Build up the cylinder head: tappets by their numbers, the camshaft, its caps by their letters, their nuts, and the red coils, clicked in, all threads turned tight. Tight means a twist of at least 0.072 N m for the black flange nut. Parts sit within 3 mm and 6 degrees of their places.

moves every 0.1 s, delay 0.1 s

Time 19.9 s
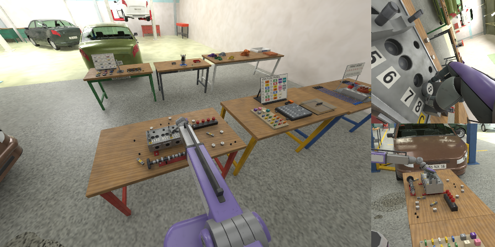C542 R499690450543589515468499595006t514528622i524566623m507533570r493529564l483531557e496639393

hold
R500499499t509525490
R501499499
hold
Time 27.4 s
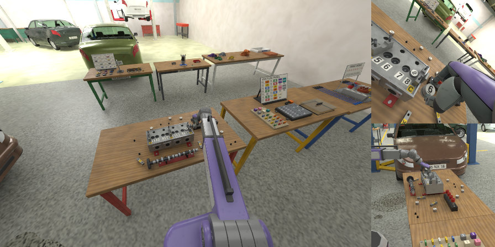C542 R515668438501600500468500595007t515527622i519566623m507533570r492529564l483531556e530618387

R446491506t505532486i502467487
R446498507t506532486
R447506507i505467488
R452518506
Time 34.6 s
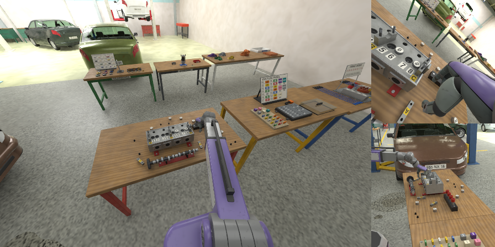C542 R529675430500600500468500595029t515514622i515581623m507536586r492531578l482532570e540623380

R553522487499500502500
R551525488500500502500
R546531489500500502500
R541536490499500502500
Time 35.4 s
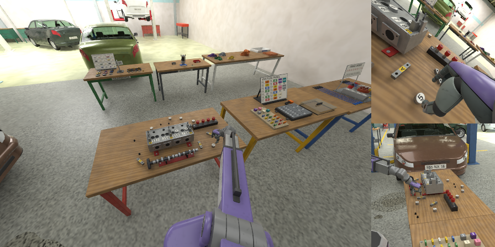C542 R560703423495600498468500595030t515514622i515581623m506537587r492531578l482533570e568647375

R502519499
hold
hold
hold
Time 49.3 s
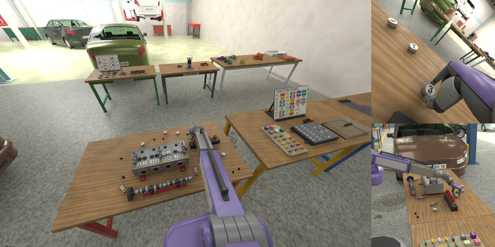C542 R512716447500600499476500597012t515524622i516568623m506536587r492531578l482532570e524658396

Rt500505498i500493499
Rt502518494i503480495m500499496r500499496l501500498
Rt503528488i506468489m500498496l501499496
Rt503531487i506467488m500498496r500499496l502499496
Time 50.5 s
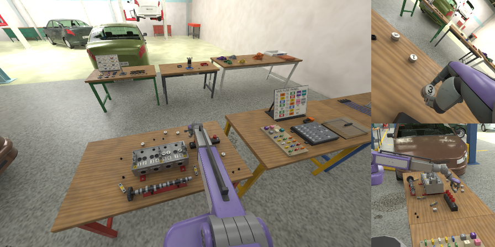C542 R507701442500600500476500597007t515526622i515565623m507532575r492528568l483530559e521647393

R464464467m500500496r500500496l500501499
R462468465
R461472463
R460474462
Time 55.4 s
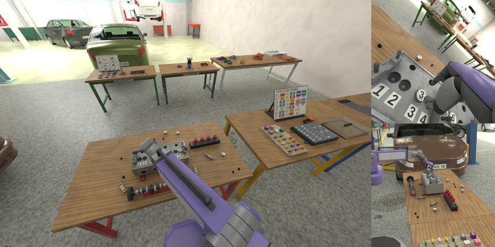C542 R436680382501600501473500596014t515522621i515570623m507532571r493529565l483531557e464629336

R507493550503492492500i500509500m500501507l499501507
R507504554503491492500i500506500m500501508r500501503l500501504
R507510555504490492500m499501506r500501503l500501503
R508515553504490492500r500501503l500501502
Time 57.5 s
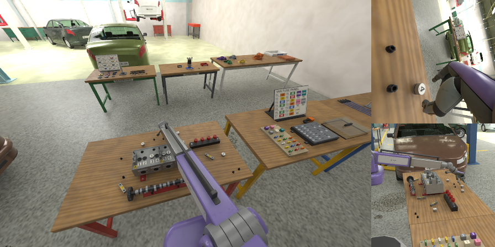C542 R448708462533589531431500572029t515514622i515581623m506536587r491531578l482532570e464656407

R500517501t500505501i500497500
R500520501t500509500i500494500
R500515500t500509500i500492500
R501508499t500507500i500492500
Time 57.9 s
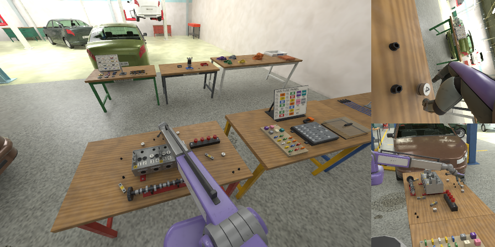C542 R448714463533589531431500572023t515519622i515578623m506536587r491531578l482532570e464660407

Rt500505500i500493500
R501499500t500505500i500492500
R501499500i500493499
Rt500501499i500496499
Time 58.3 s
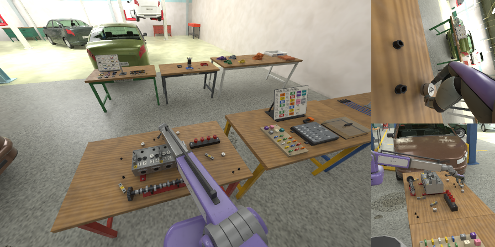C542 R448716463533589532431500572011t515526622i515569623m506536587r491531578l482532570e464663407

Rt501513495i502485497m500499498r500500498l501500499
Rt503525490i504474493m500498496r500499496l501499496
Rt504533486i506466489m500498496l502499496
Rm500498496r500499496l502499496
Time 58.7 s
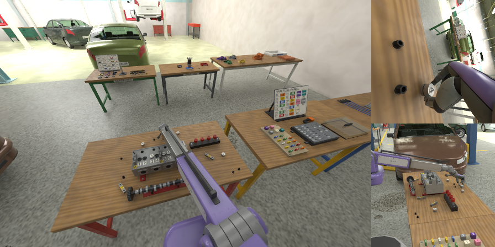C542 R448716463533589531431500572009t515527621i515567623m506535584r491531576l482532567e464663407

Ri506467488m500498496r500499496l502500496
R501496499t503525490i504476493m500499496r500499496l501500496
R501483496t501515495i502486497m501499496r500499496l501499496
R501468491500501500500t501513496i502488497m501499496r500499496l500499496
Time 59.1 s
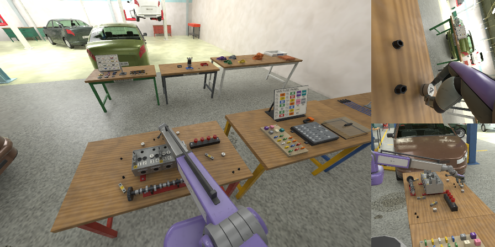C542 R448716463533589531431500572008t515527622i515566623m506533580r491530572l484531563e464663407

R500457479500504500500t501514496m500499496r500499496l500500496
R499455468500506500500t501516495i502484497m500499496r500499496
R499457458500507500500t502520493i503480495m500499496r500500496
R499460454500508500500t503523492i504476494m500500496r500500496
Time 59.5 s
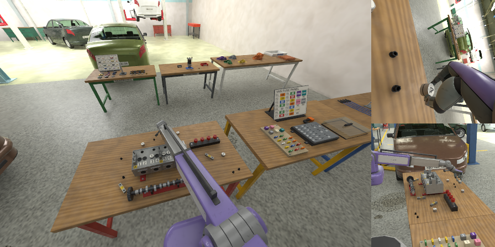C542 R447702456534589530434500575008t515527622i515567623m507532575r492529568l483531558e463650400

R499464450500509500500t503526490i505473492
R498467448500510500500t503529488i504470490m500501498r500500497
R499470447499510500500t504532486i503467488m500501498
R499471446499510500500t506531486
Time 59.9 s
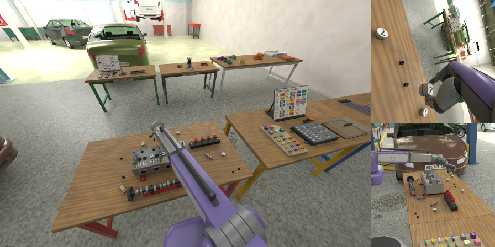C542 R447687436537589526443499582006t513528621i523566623m507532572r492528566l483531557e460637381

R499472446499510499500t509531486m500500499r500500497
R498473445500510499500t509530487i505469489
R498473445500510500500t506528488i505471490
R498473445500510500500t503526489i504473491
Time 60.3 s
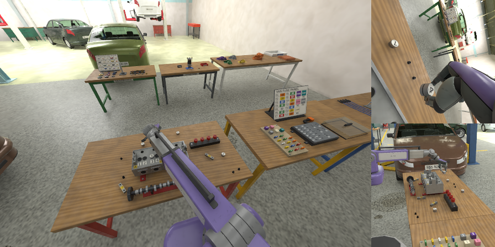C542 R446675412541589520456499590007t517527622i515566623m507533570r492528564l483531557e456626356

R499476445499511500500t501526490i504474492
R499481445499511500500t502530487i505471490
R499496449499510499500t502532486i506469489
R499511457499508499500i506468489
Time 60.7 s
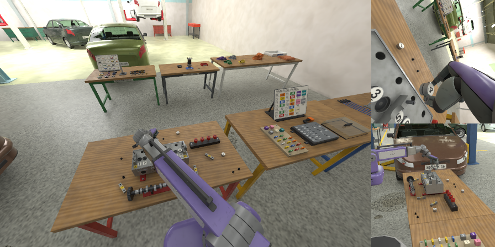C542 R445667391543589514470499595007t517527622i515566623m507533570r492528564l483531557e453620338

R499524472
R500528485499503500500
R500519495t502530487
Rt502528489i505471491
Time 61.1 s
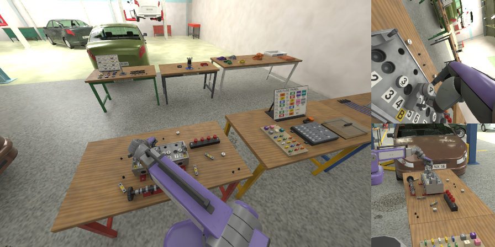C542 R444675381544589511475500597007t517527622i515566623m507533570r492528564l483531557e452626332

R501500500t502526490i505473492
Rt501518494i503482495l501500500
Rt500510497i498491498m500500499
R501500500t504509498i492491498
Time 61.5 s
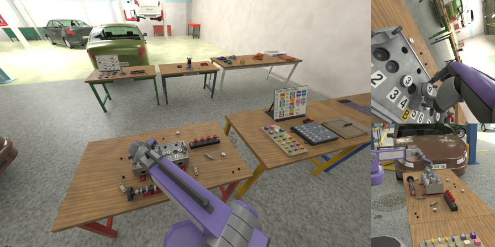C542 R444677380544589511476500597007t513527622i522566623m507533570r492528564l483531556e452628332

R501502501t505512496i498488497
R502508502500499500500t503514496i501485497
R502518501t502515495
R501523500t500515495l500500501
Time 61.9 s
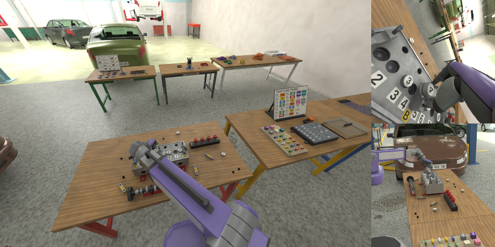C542 R445679381544589511475500597008t517526622i515567623m507532569r492528564l483531556e452631333

R500522499
R501519499t501519494i503483496
R501516500t501522493i503479495m500500501
R502512500t500515496i502486497
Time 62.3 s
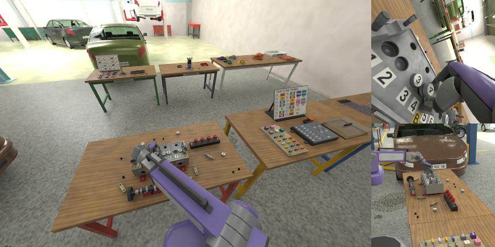C542 R444687381544589511475500597008t517526622i515566623m507532569r492528564l483531556e452636333

R501505500
Rt500516495
Rt501517495i502484497
Rt501515495i502486497
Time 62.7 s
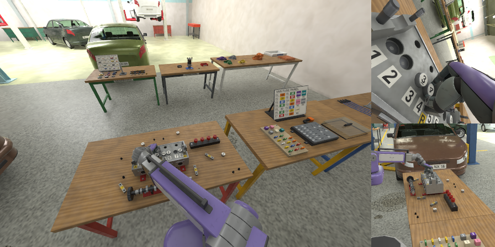C542 R445691381544589511475500597008t516526622i515566623m507532570r492528564l483531556e452639333

Rt501512497i502489498r500500499
R501500500501502500500t500504499i500497499
Rt500499500i500501500r499500500l500500499
R501499500r499500500l500500499
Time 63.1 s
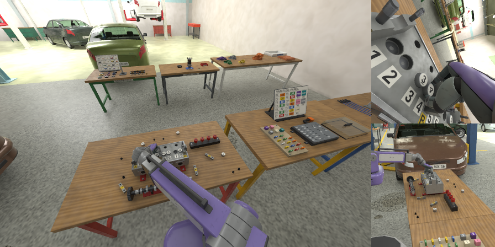C542 R445690381544589511476500597008t515526622i515566623m507532570r492528564l483531556e451639333

R502496500500499500500i500501500r500500499l500500501
R502484500499498500500t501499500i500501500r501500500l500500501
R501470500t500497500i500503500
R502457503500500501500t500494500i500508500m500500504r500500503l500500502
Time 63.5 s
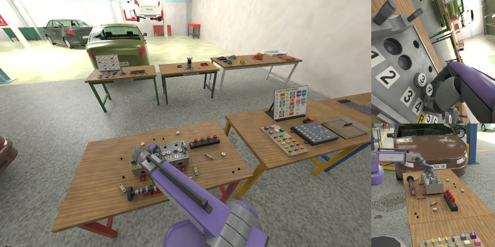C542 R445687381544589511475500597011t516524622i515568623m507532570r492528564l482531556e452634333

R505454509500500502500t500491500i500511500m500500507r499501506l500500508
R511462522499500504500t500492500i500510500m499502511l501500508
R516476534499500506500m499502506r499502509l500501507
R521492545498500508500i500503500m500501504
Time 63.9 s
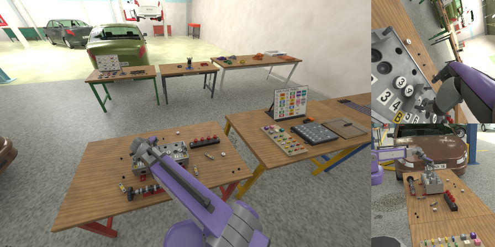C542 R447671387541591510475500597026t515515622i515579623m507533579r492529570l482530563e456622340

R523504549498500509500m500501503r500502506
R524513551498500509500m500501503l500501506
R524518551499500509500m500501503
R523522549499500509500m500501503
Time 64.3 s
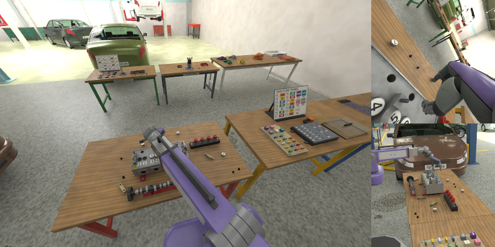C542 R455674406530595507475501597029t515514622i515581623m506534582r492531577l482532568e467624358

R523523549499500509500m500501503
R522524548498500509500m500501503
R522525548498500509500m500501502
R522525547499500509500
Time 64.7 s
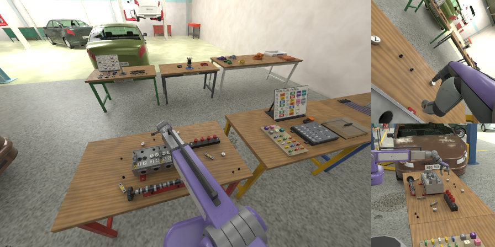C542 R463683425518598504475501597029t515514622i515581623m507535586r492532578l482532570e478631377

R523526547499500509500
R522526547499500509500
R522528547498500509500
R522529546498500508500
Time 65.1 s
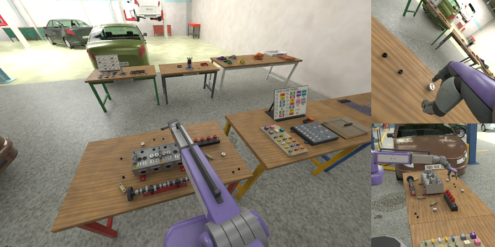C542 R471694444506600501475500597029t515514622i515581623m507536586r492532578l482532570e489641397

R520529542499500508500
R516527533499501506500
R512523523500501504500
R506514511500500502500
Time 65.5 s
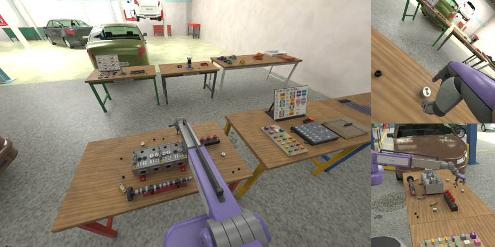C542 R478706460496600498476501597029t515514622i515581623m507536587r492532578l482532570e497651411

hold
R501499499
hold
hold
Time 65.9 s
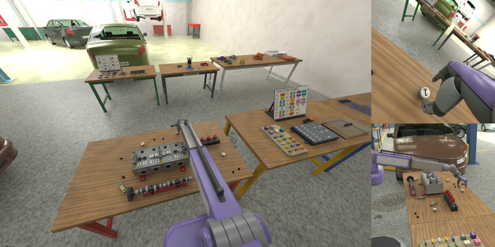C542 R479708462495600498475500597029t515514622i515581623m507536587r492532578l482532570e498652412

R501508500t500503500i500498500
R500516500t500507500i500494500
R500519499t500510500i500491500
R500515499t500509500i500490500
